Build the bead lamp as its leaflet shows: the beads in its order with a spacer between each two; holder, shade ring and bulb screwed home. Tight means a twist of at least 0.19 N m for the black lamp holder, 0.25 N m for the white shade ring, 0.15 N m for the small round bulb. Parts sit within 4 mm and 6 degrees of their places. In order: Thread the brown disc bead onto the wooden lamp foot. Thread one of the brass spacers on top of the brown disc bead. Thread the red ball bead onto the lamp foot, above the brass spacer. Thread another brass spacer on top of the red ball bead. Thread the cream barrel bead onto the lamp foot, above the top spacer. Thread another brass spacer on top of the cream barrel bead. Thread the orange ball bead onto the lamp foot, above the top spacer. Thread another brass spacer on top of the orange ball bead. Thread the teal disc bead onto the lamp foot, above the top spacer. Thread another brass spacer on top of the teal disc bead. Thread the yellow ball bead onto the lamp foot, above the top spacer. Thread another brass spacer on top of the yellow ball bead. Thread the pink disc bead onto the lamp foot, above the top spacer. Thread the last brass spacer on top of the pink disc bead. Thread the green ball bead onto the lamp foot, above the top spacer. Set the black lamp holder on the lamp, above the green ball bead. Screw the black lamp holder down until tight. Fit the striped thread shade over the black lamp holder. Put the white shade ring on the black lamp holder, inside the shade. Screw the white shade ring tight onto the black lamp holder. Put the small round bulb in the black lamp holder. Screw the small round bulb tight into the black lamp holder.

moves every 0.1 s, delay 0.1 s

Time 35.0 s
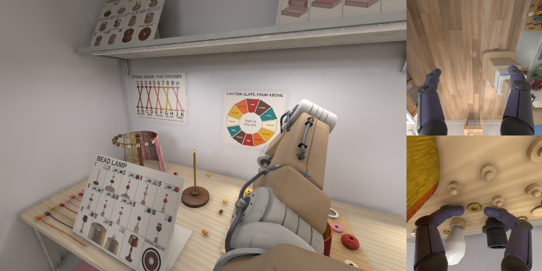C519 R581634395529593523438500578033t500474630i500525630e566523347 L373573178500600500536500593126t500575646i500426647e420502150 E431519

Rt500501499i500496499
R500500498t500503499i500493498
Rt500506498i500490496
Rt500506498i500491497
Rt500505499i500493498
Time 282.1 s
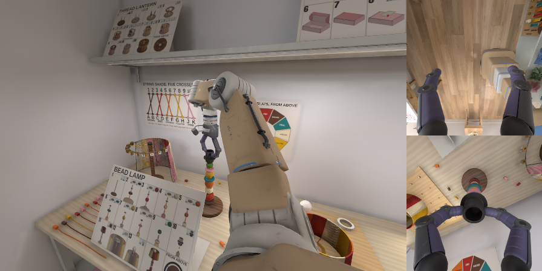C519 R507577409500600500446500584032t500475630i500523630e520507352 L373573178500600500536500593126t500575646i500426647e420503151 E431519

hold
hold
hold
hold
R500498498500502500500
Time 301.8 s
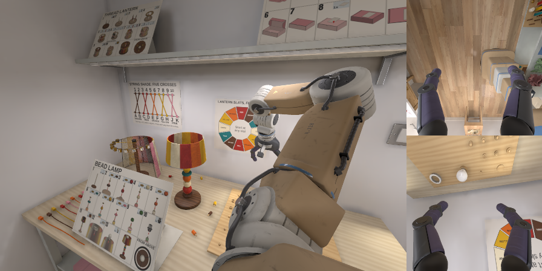C519 R569582404525591533420500560095t500440646i500552647e570507331 L372574178500600500536500593126t500575646i500426647e419503151 E431519

R540531490499515501500t500507500i500495500
R540532490499514501500t500508500i500497500
R538532490499513501500t500509500
R538532491499513501500t500502500
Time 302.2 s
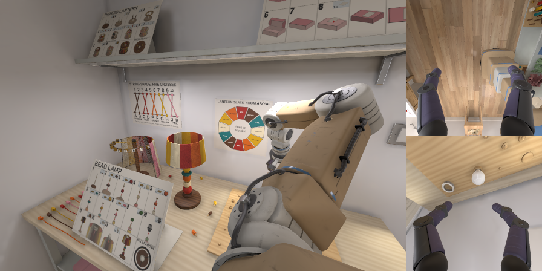C519 R588598399530592525437500577076t500450646i500543647e576514332 L372573178500600500536500593126t500575646i500426647e419503151 E431519

R538531491499513501500t500501500i500492500
R538531491499512501500t500502500i500499500
R538532491499512501500t500504500
R538532491500511501500t500504500
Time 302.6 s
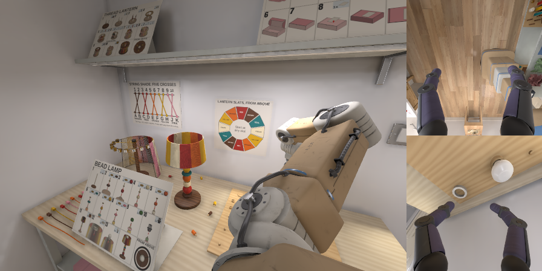C519 R604612396532593517452500588069t500454646i500539647e579523334 L372573178500600500536500593126t500575646i500426647e419503151 E431519

R537534492500511501500t500501500i500497500
R534533493500510501500t500502500i500501500
R527528495500507500500
R520524496
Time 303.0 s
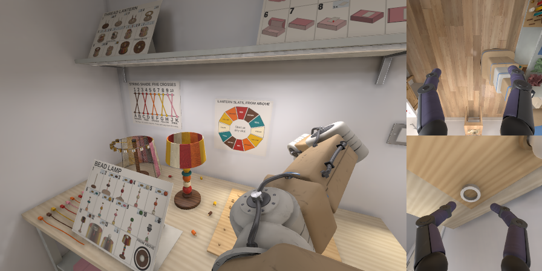C519 R618626393532594512466500594067t500456646i500540647e580536338 L372573178500600500536500593126t500575646i500426647e419503151 E431519

R511517497
R504510498
R501505499
hold
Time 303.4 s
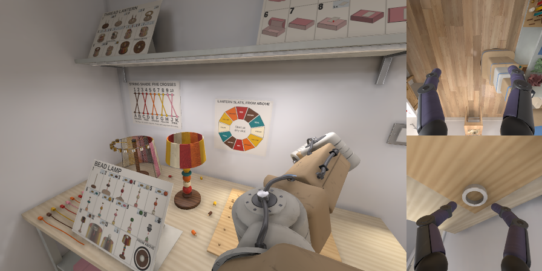C519 R623635392532594511468500595067t500458646i500541647e579543340 L372573178500600500536500593126t500575646i500426647e419503151 E431519

hold
hold
R501503498
R501508498
R500510499
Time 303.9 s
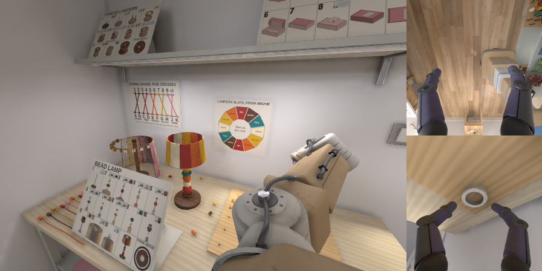C519 R624635392533594511468500595067t500458646i500541647e579544341 L372573178500600500536500593126t500575646i500426647e419503151 E431519

R500510499
R500508499
R500505499
hold
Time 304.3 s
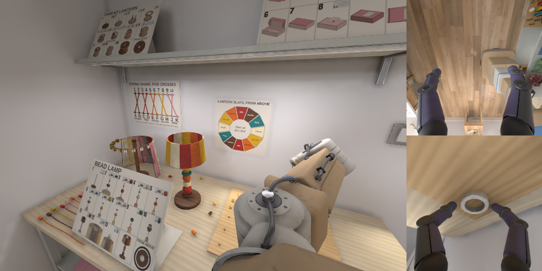C519 R624641392533594511468500595067t500458646i500541647e579548341 L372573178500600500536500593126t500575646i500426647e419503151 E431519

hold
hold
R500500499
R500501499
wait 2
Rt500511500i500488501
Rt500512500
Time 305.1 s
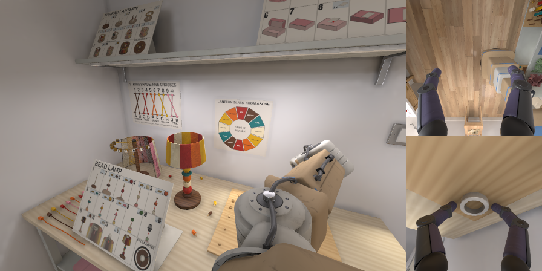C519 R624641393533594511468500595067t500458646i500541646e579548342 L372574178500600500536500593126t500575646i500426647e419503152 E431519

Rt500511499i500488500
R501501497t500507498i500485498
Rt500514496i500473493
Rt500520493i500463488
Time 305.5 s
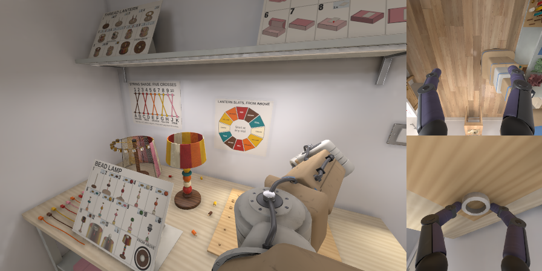C519 R624641393533594512468499595053t500468646i500537647e579548342 L372574178500600500536500593126t500575646i500426647e419503151 E431519

Rt500520494i500465489
R501497498t500521494
R501492498
R497481500
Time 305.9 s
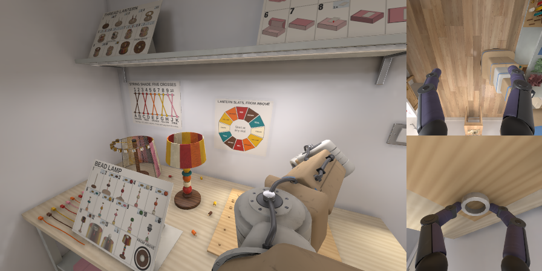C519 R624641392532594511468500595049t500469645i500535646e579548341 L372573178500600500536500593126t500575646i500426647e419503151 E431519

R491468501
R482460504500499500500
R472459506500498501500
R465460507500498501500
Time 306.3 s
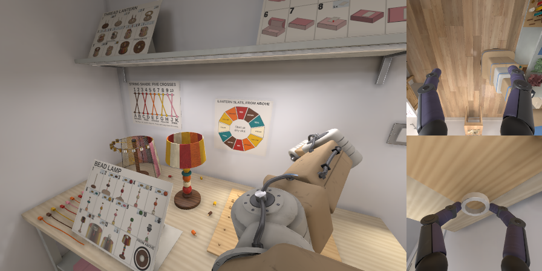C519 R619630394533594511467500595049t500469645i500534646e579539340 L372573178500600500536500593126t500575646i500426647e419503151 E431519

R461461507500497500500
R459462505500497500500
R458463503500496501500
R459464501500495501500
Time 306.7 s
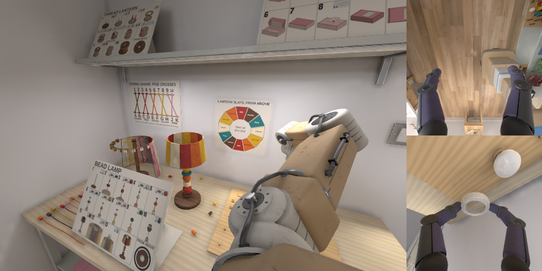C519 R603613397533594513464500593049t500469645i500534646e577527338 L372573178500600500536500593126t500575646i500426647e419503151 E431519

R459463500500494501500e485470498
R458463498499493501500e481467498
R459464497499492501500e481469496
R459463496500491501500e481470494
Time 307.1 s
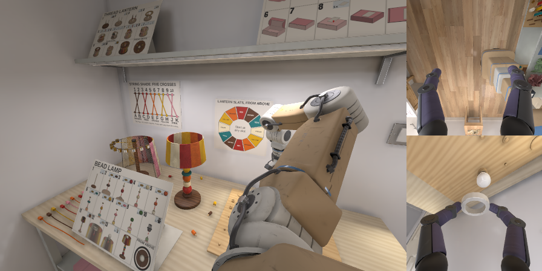C519 R588600397531594516457500590049t500469645i500534646e572514336 L372573178500600500536500593126t500575646i500426647e419503151 E431519

R459463496500489501500e482473493
R460463496499488501500
R460463497499487501500
R459463498500486501500
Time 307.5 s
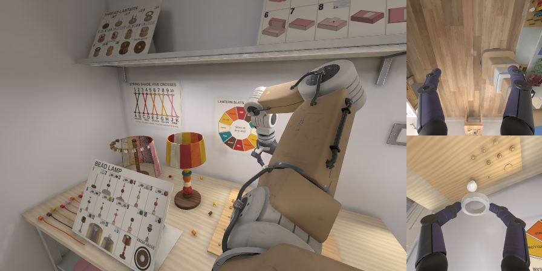C519 R568582396528594520442500581049t500469645i500534646e565503333 L372574178500600500536500593126t500575646i500426647e419503151 E431519

R459463499500484501500
R458463500500482501500
R458465502500482501500
R457467505500481501500
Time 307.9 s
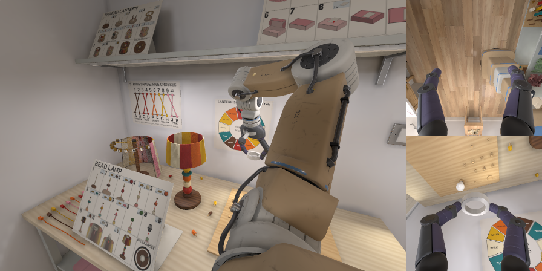C519 R549567396523594526425500566049t500469645i500534646e557495330 L372574178500600500536500593126t500575646i500426647e419503151 E431519

R456468507499480501500
R456471509499479501500e473493505
R455474512500478501500e473496508
R456480514500479501500e471498510
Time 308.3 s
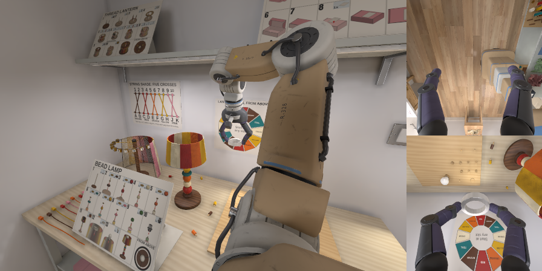C519 R532555399516594530410501544049t500469645i500534646e546490330 L372573178500600500536500593126t500575646i500426647e419503151 E431519

R456486517501479500500e470501513
R463497516501484500500
R474507512501492501500
R485512507
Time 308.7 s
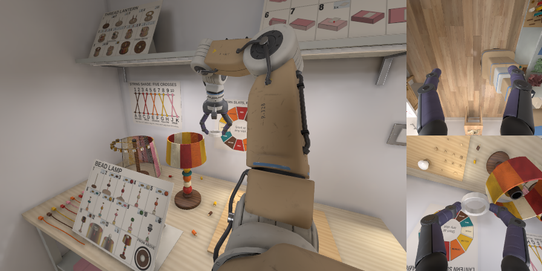C519 R513548406506594534401501515049t500469645i500534646e534490335 L372573178500600500536500593126t500575646i500426647e419503151 E431519

R494511503
R498506500
R500502498
hold
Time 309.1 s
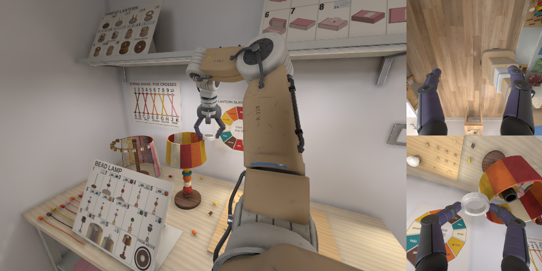C519 R507554409504594534401500511049t500469645i500534646e533492337 L373573178500600500536500593126t500575646i500426647e420503151 E431519

hold
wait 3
R502498498
hold
hold
